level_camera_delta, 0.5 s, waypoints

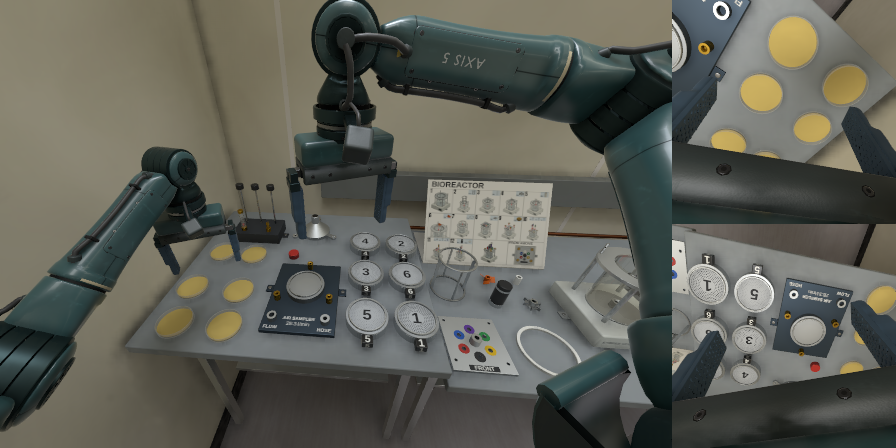R 9 197 301, 0 100 0, -94 0 -34, 110. L -273 362 396, 0 100 0, -94 0 -34, 110. Base. Camera 572, 0 56 83, 100 0 0

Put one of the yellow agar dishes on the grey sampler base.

R500500500 L500500500 B532424472
